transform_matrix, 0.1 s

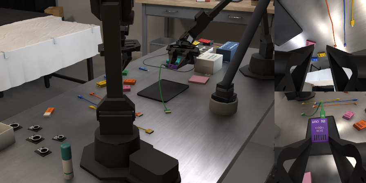R 283 -74 84, -16 81 -57, 99 14 -7, 34. L 336 204 135, 28 -15 -95, 42 91 -2, 27. Camera -524 988 535, 64 -66 -39, -72 -69 -1
right matrix: -0.020 0.988 -0.156 0.283 0.572 0.140 0.809 -0.074 0.820 -0.073 -0.567 0.084; gripper: 0.034
left matrix: -0.860 0.425 0.284 0.336 0.397 0.905 -0.152 0.204 -0.321 -0.019 -0.947 0.135; gripper: 0.027

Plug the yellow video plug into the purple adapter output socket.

right matrix: -0.018 0.988 -0.157 0.283 0.573 0.139 0.808 -0.074 0.820 -0.075 -0.568 0.084; gripper: 0.024
left matrix: -0.901 0.297 0.316 0.341 0.277 0.955 -0.110 0.233 -0.334 -0.011 -0.942 0.126
